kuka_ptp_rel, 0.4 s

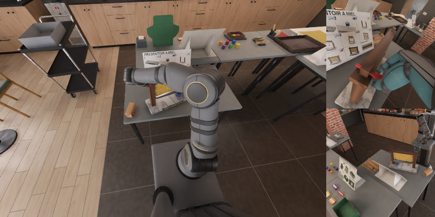R joints 7 25 49 100 -65 75 147, 508 148 287, 38 11 -92, 28 -96 0, 9, tips 13 24 104, 13 54 105, 6 38 53. Torso joints 572. Base. Camera 9 149 771, 54 -8 -84, -15 -99 0

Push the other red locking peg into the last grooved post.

PTP_REL {A1 1.76, A2 -4.23, A3 1.60, A4 -0.14, A5 3.44, A6 0.77, A7 -3.72}
GRIP(21.1)
SET_thumb({thumb_x -0.1, thumb_y -7.5, thumb_z 0.0})
SET_index({index_x 0.0, index_y 8.7, index_z 0.1})
SET_middle({middle_x 0.0, middle_y -0.8, middle_z 6.4})
